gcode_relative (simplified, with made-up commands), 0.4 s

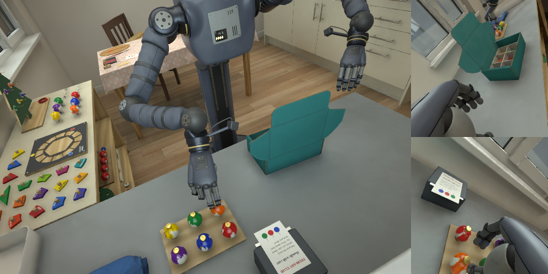R 616 -303 859, 11 -3 -99, 94 -31 12, 32, tips 15 23 124, 24 70 125, 7 70 125, -10 40 66, -21 40 59. L 424 313 906, 11 -13 -98, -63 76 -17, 50, tips 15 -14 124, 22 -80 125, 4 -79 125, -13 -80 121, -28 -82 109. Base. Camera 997 -373 1410, -74 17 -65, 36 92 -17

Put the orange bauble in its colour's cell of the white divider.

T1 G91 G1 X0.5 Y1.0 Z-3.8 A0.0 B0.0 C0.0 S29.3
T1 M100 (thumb) -0.1 3.2 0.1
T1 M100 (index) 0.1 -2.3 -0.3
T1 M100 (middle) -0.2 -2.8 0.0
